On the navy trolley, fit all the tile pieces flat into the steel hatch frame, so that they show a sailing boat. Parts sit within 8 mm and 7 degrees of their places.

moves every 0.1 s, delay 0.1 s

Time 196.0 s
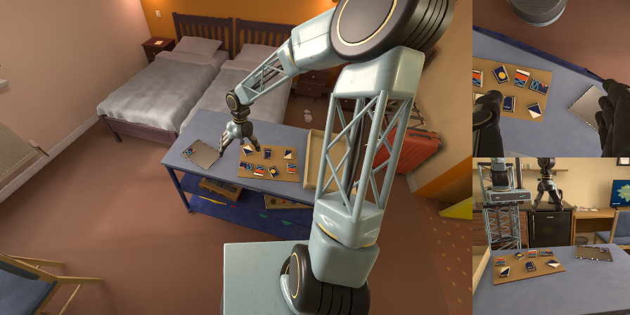C551 R501668408500600501400500496152t500408676i530590678m500590678r470590678e553521339

hold
B505500500
B517500500
B529500500
B533500500
B524500500
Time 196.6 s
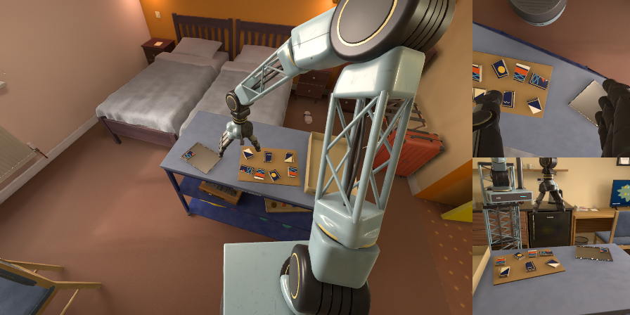C551 R502668408500600501400500496152t500408676i530590678m500590678r470590678e553521337

hold
hold
hold
hold
hold
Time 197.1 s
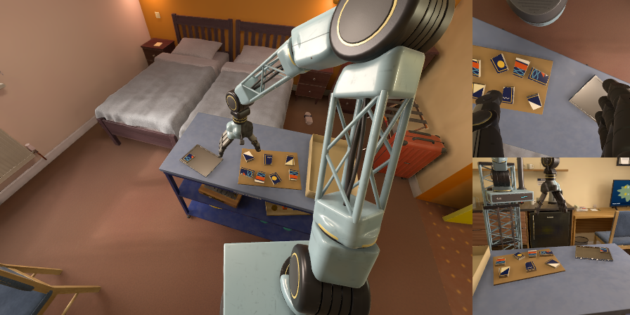C551 R501668408500600501400500496152t500408676i530590678m500590678r470590678e553521339

R500499499i500504498r500504498
Ri500515493r500515493
Ri500522489r500522489
Ri500523487r500523487
Ri500518488r500518488
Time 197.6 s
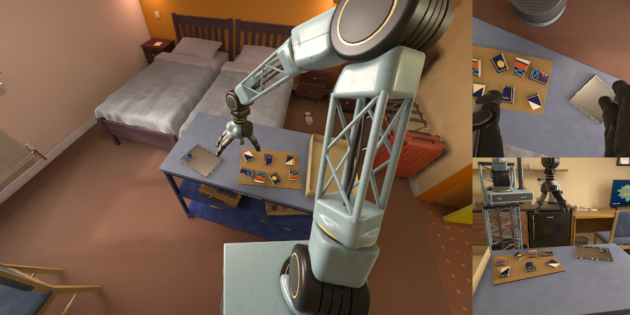C551 R501668408500600501400500496152t500408676i530607671m500590678r470607671e553521339

Ri500511491r500511491
Ri500509492r500509492
hold
Rt500501500m500499500
R501503500500499500500t500505500i500502498m500496500r500502498
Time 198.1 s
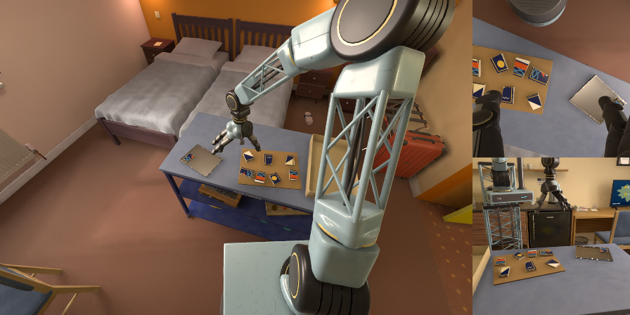C551 R501667408500600501400500496152t500407676i530623658m500590678r470623658e553521339

R501507500500497500500t500508500m500492500
R502513501500494500500t500510500m500490500
R503519503500491500500t500511500m500490500
R505525504500489500500t500509499m500490499
R505528504500488500500t500508499m500489499
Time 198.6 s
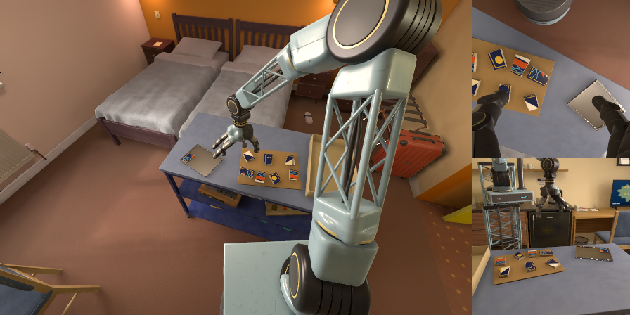C551 R502674409500600500401500485135t500420676i530624657m500578679r470624657e554524343

R505528504500488500500t500506499m500489499
R505528504500488500500t500506500m500490500
R505529504500488501500t500507500m500494500
R505529505500488501500t500508500m500494500
R505528505501488500500t500509500
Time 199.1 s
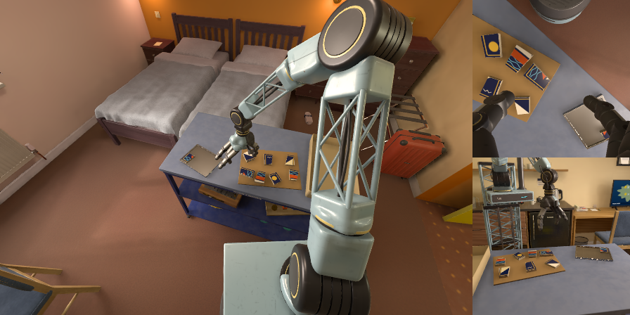C551 R505689411500600500407500463112t500429676i530624657m500564678r470624657e556533354

R504528504501488500500t500499500i500500501m500495500r500500501
R504527503500489500500t500508501i500497503m500481500r500497503
R505524504500490500500t500499500i500500501m500500501r500500501
R504519503500492500500t500503500
R502513501500494500500t500504499m500507500
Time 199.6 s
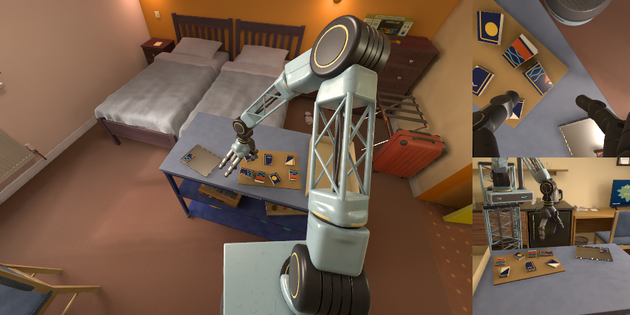C551 R507704413500600500416500445095t500435676i530624658m500553678r470624658e558543363

Rt500503499m500505499
R500502500501499500500t500502500i500502498r500502498
R500500500i500502498m500502500r500502498
hold
Rt500501500m500498500
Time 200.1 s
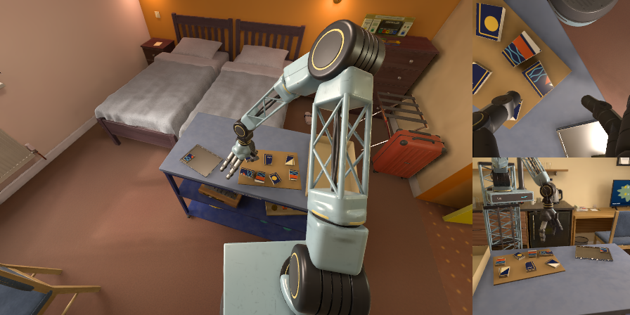C551 R508706414500600500419500442100t500437676i530623659m500561678r470623659e558545365

R501505501500496500500t500505500m500495500
R502512502500492500500t500508500m500491500
R505523505499484501500t500511500m500489500
R508533508499477501500t500509500m500488498
R510539510500473501500t500507500m500488492
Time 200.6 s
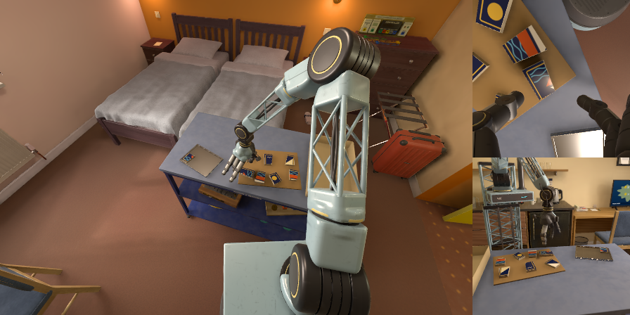C551 R509713415500600499430499429083t500445676i530622659m500551678r470622659e560549369

R509540509500472501500t500505499m500488487
R506531507500478501500t500507494m500490485
R505521505500485500500t500510489m500496493
R502510503501492500500t500511485m500498495
Rt500511492i500502498m500495498r500502498
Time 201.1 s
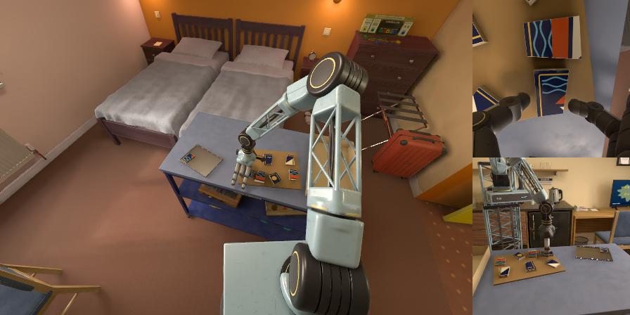C551 R513729419499600498463498407056t500456670i530622659m500536663r470622659e566566379

Rt500498501m500500499
Rt500498500m500500499
Rt500500495
Rt500506496i500502498m500493497r500502498
R501502500t500499500i500503497m500500499r500503497
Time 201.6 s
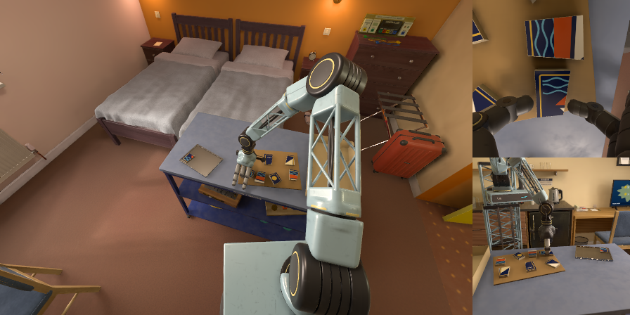C551 R513729419499600499464498407049t500462661i530622660m500534661r470621660e566566379

R500504500t500500498m500501500
R500505499i500505496r500505496
R500505499t500500498
R500505500t500500499
R500505500i500501499r500501499
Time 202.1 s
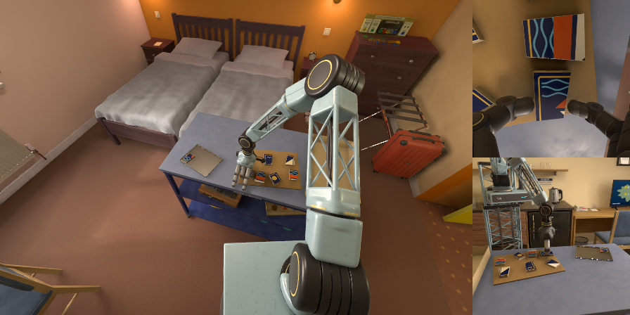C551 R513732419499600499463498407048t500463659i530624657m500534660r470624657e565568380

R500505500
R500504500
R500503500
hold
hold
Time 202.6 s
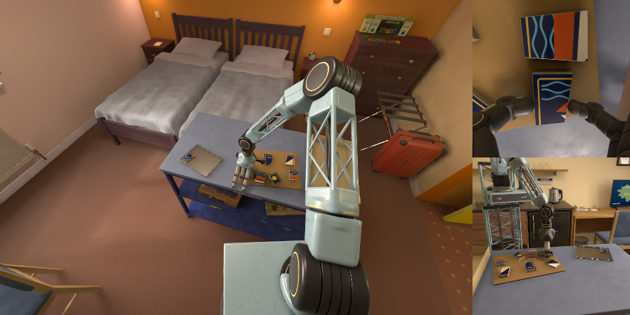C551 R513734419499600499463498407048t500463658i530625657m500534660r470625657e565569380

Rt500500501
Rm500496500
hold
Rm500500499
Rt500503499i500498502m500497498r500498502
Ri500496504r500496504
Rt500504498i500495504m500495499r500495504
Rm500496499
Ri500497502r500497502
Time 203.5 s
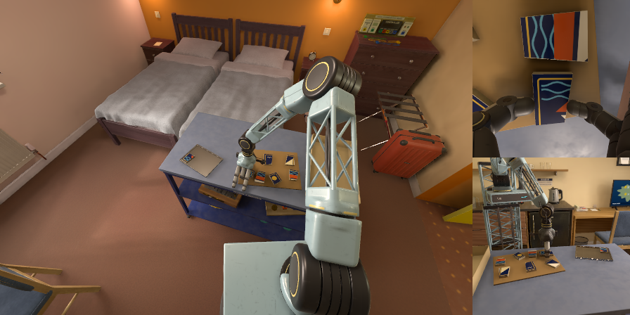C551 R513734419499600499463499407045t500464658i530620661m500533660r470620661e565569381

Ri500495504r500495504
hold
hold
R500498500
R500496500
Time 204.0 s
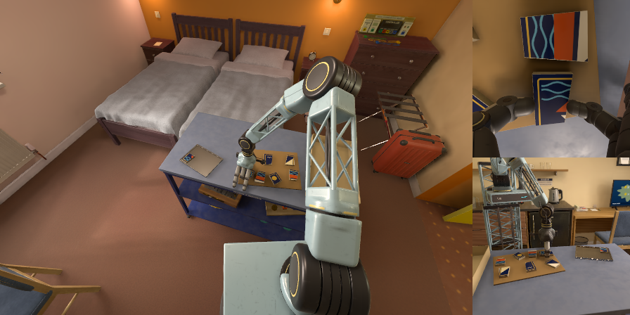C551 R513734419499600499463498407045t500464658i530615665m500533660r470615665e565569381

hold
R500499500t500505499i500499500m500494499r500499500
Ri500498501m500493498r500498501
Rt500505499i500497502m500492498r500497502
Rt500506499i500497502m500491497r500497502
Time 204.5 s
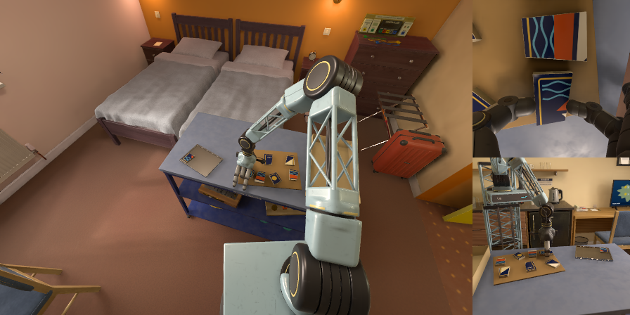C551 R513733419499600499463498407043t500466658i530613666m500532660r470613666e565569380

Rt500506498i500496503m500490496r500496503
Rt500507498i500495503m500489496r500496503
R500499500i500495503m500488496r500495503
hold
R500499500t500508497i500496502m500486495r500496502
R500499500t500509497i500496503m500485494r500496502
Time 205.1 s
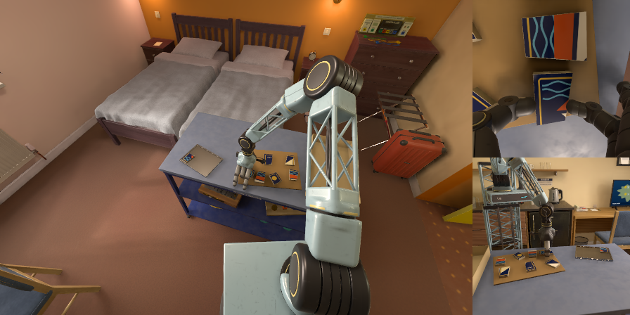C551 R513733419499600499463498407043t500466658i530607670m500532661r470606670e565569380

R500498500i500495503m500484494r500495503
R500497500t500510496i500495503m500484493r500495503
R500495500m500483493r500495503
R500493500t500511496i500495502m500482493r500495502
R500490499
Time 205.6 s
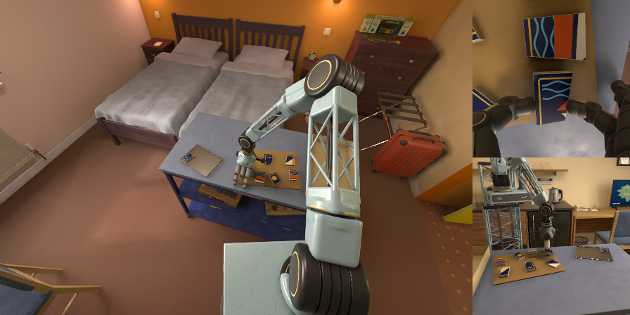C551 R513731419499600499463499407043t500466658i530601674m500532661r470600674e565568380

R500489499i500496502m500482492r500496502e506495496
R496489501499504500500
R490491502499510500500
R478492503499519500500i500498501
R468493504499528500500
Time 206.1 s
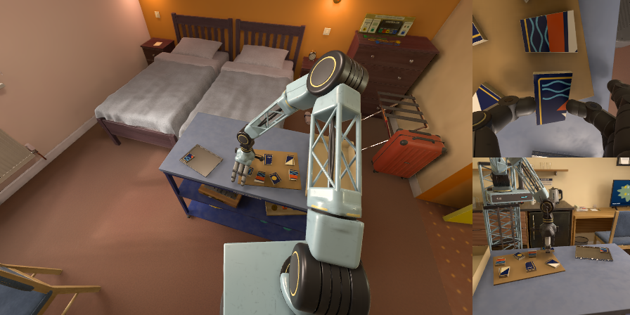C551 R508726420499600498450497413043t500466658i530596676m500532661r470595676e563564378

R461493506499534501500
R458494506499538501500
R457495506499539501500
R456496506499539502500
R456498507499539502500
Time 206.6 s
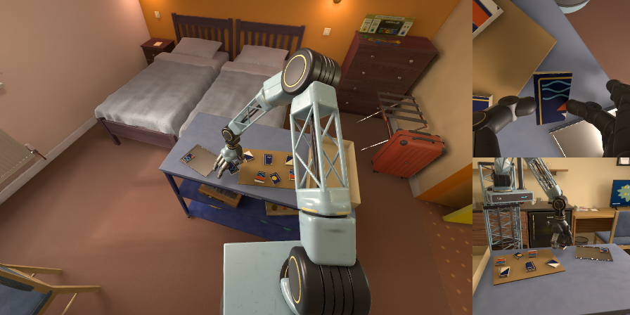C551 R488723422495600498409495458043t500466658i530595676m500532661r470595676e547563378

R457500506500540502500
R456503505501540502500
R456504505501539502500
R458505505501537502500
R462505506501534501500
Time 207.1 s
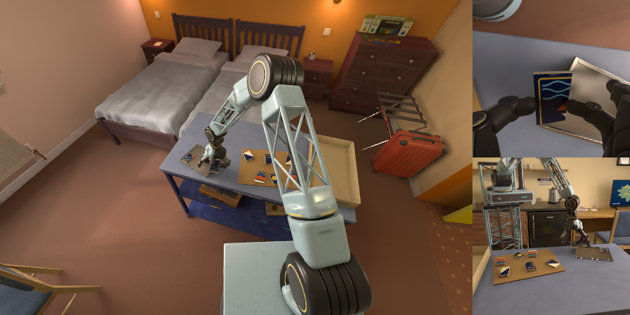C551 R465724426491600503405491530043t500466658i530595676m500532661r470595676e523563376

R471506504501526501500
R480506502501518501500
R491504501501509501500
R497501500501503500500
hold
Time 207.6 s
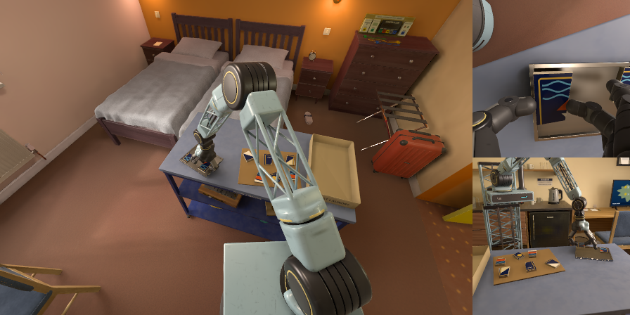C551 R453727427491599507422489561043t500466658i530595676m500532661r470595676e506566372

hold
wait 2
R500501500
R500503500500500501500
R500504500
R501504500
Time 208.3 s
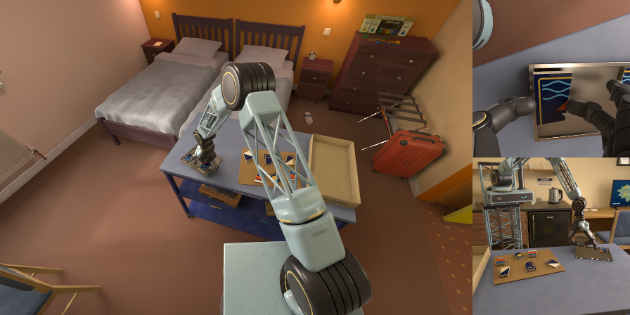C551 R453727427491599507422488561043t500466658i530595676m500532661r470595676e506566372

R500504501
R500505501
R500505500
R501504499
R500504500
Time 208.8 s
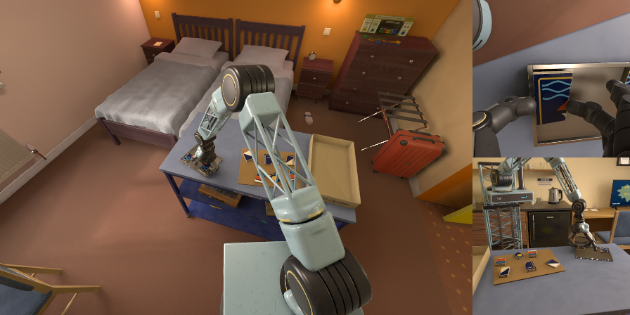C551 R453730427491599507422488561043t500466658i530595676m500532661r470595676e505568372

R500505500
R500505500
R500502499
R500501499
R500503499
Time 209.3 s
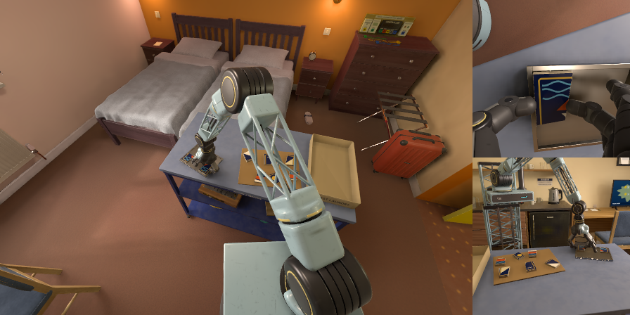C551 R453732427491599507422488561043t500466658i530595676m500532661r470595676e505570373

R501504500
R500500500
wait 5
Rt500510497r500499500
Rt500505499m500491497
Rt500499500m500500501r500501500
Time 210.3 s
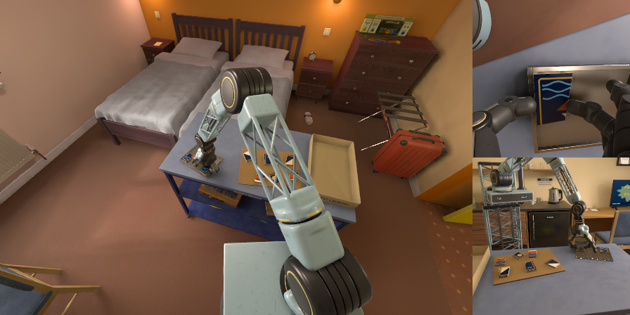C551 R453733427491599507422488561043t500466658i530595676m500532661r470595676e504570373

R500499500m500501500r500501500
hold
Rt500498500i500502499m500502499r500501499
Rt500497500i500515492m500503500r500515492
R501500500i500519489m500502500r500517490
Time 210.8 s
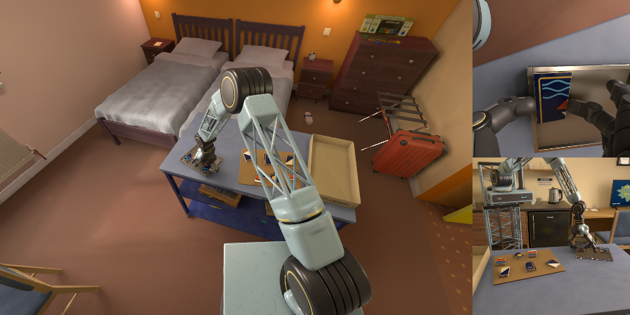C551 R453733427491599507422488561046t500465658i530598675m500534661r470598675e505570373

Ri500523485r500516490
Ri500516489r500514490
R500499500i500511491r500513490
R500497500i500506495r500510492
R500494500r500506495
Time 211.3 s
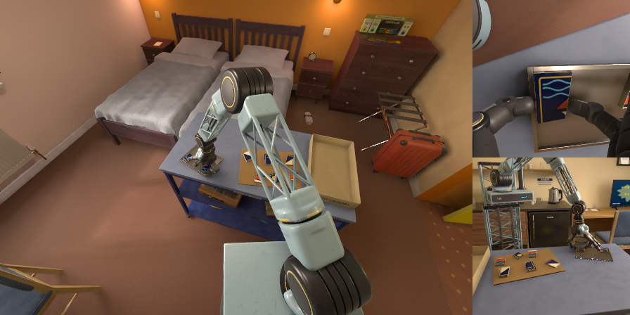C551 R453732427491599507422488561049t500463658i530622659m500535661r470620661e505570373

R505492499500498500500
R512493497500496500500i500505496
R526493495499493500500
R539492494499489499500
R550492492499486499500i500501499
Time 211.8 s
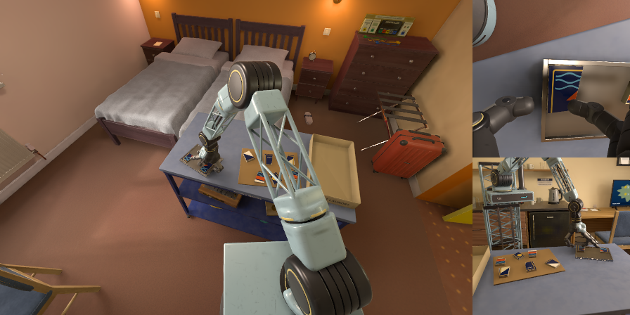C551 R461729426491599506417489555049t500463658i530624657m500535661r470625657e510566373

R555493491499484499500
R558493491499484499500
R558494490499483499500
R558495490499483499500
R558497490499484499500
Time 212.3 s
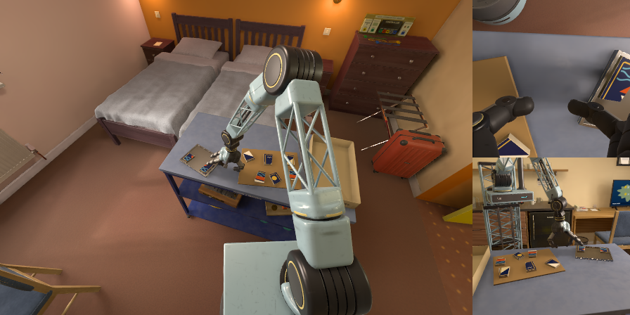C551 R490725421491600503404491528049t500463658i530625657m500535661r470624657e533558375

R558499490499484499500
R558500490499483499500
R558502490500483499500
R558503491500484498500
R557504490500484498500
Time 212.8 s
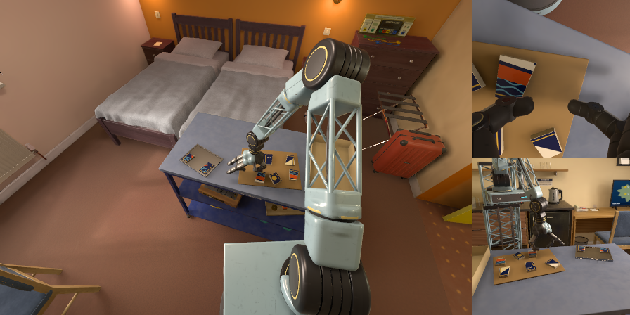C551 R521725416493600501400493497049t500463658i530625657m500535661r470624657e559555373

R557505490500484499500
R556507490500484499500
R552507491500485499500
R540507493500488499500
R528506495500492499500
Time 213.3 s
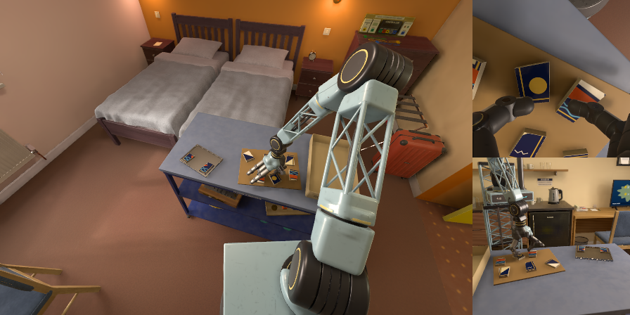C551 R550729411495600499405495468049t500463658i530625657m500535661r470624657e581557369

R515504498500496499500
R505502499
hold
R500500500
hold
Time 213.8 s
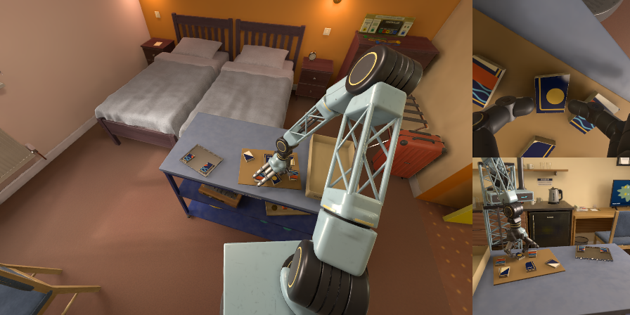C551 R556730410496600499407495463049t500463658i530625657m500535661r470624657e587558368

R500501500
R500503500
R500505500
R501505499
R500505499500500499500
R500505500
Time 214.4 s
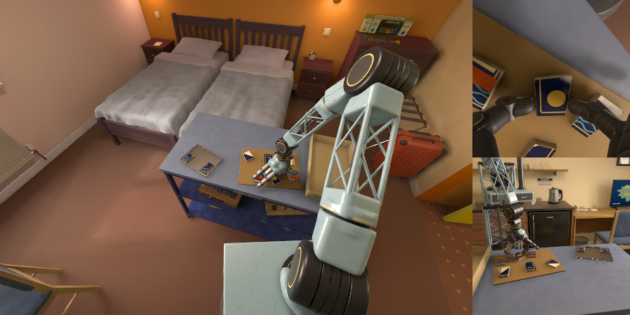C551 R556732410496600499407496463049t500463658i530625657m500535661r470624657e586559369

hold
R501501500
hold
hold
hold
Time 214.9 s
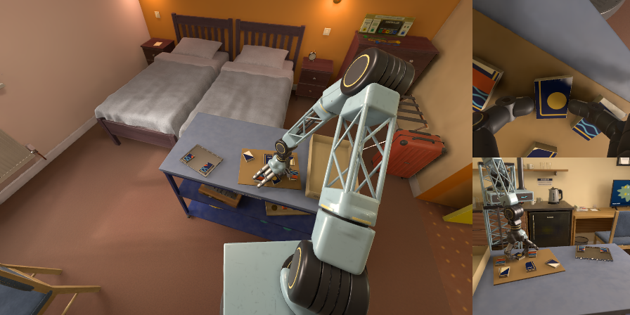C551 R556733410496600499407496463049t500463658i530625657m500535661r470624657e585560370

Rt500504500m500496499
Rt500505500m500495499
hold
Rt500498500m500502500
Rt500501499i500497502m500494498r500498502
Ri500495504r500495504
Ri500494505
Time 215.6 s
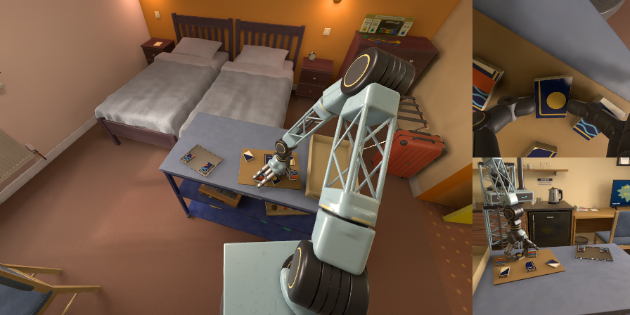C551 R556733410496600499407496463045t500465658i530624657m500533660r470624657e585560370

Ri500494505
R500500500i500494504r500495504
Ri500496503
Rr500496503
hold
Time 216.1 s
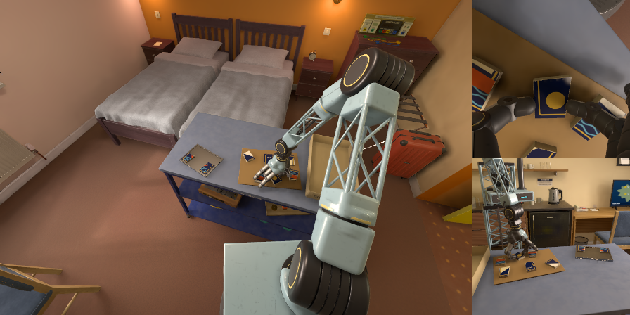C551 R556733410496600499407496463043t500465658i530615664m500531660r470618663e585560370

R500500500t500502499i500498501m500495498r500496503
R500499500t500503499i500497502m500494498r500495504
R500496500t500504498i500496503m500493497r500494504
R500493500i500496503m500492497r500494504
R500489500t500505498i500496503r500495503
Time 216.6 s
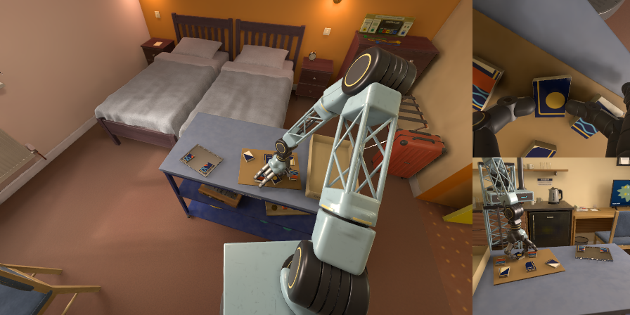C551 R556732410496600499407496463043t500465658i530612666m500531660r470613666e585559369

R500486500i500495503m500491497r500495503
R500488500t500506497i500495503m500490496r500495503
R500493500i500495503m500489496r500494504
hold
Rt500507497i500496502m500488495r500495503
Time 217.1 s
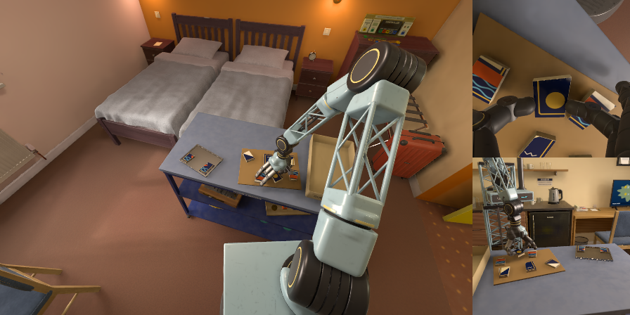C551 R556727410497600499407496463043t500465658i530606671m500531660r470606670e586555366

Rt500508497i500502499m500487495r500502499
Ri500509494r500509494
Ri500509494r500509494
Ri500509494r500509494
Ri500509494r500509494
Ri500509493r500509493
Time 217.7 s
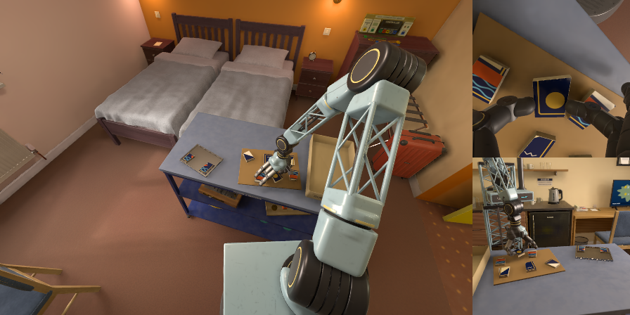C551 R556727410496600499407496463043t500464658i530614665m500531660r470613666e586555366

Ri500508493r500508493
Ri500508493r500506494
hold
hold
R492498503500502500500r500502499
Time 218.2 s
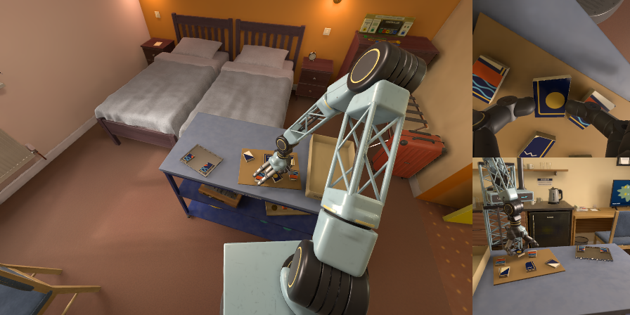C551 R556727410496600499407496463043t500464658i530626656m500531660r470624657e586555366

R483495507500505500500
R468494512500510500500r500502499
R456494516500514500500
R447495519501517500500
R443495521501518500500
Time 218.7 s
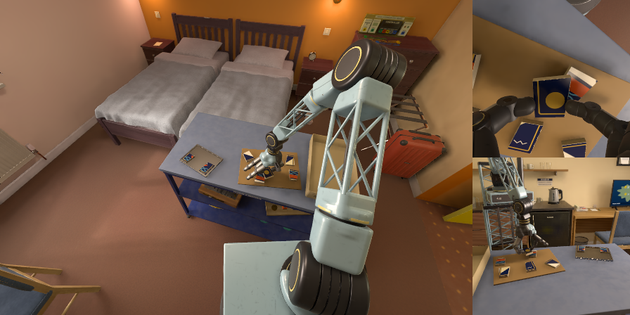C551 R538724417496600500402496483043t500464658i530626655m500531660r470627655e572555370

R441496521501519500500
R441498522501519500500
R441500522501518500500e453509509
R441500521501518500500e453511508
R442501522501518499500e451512507
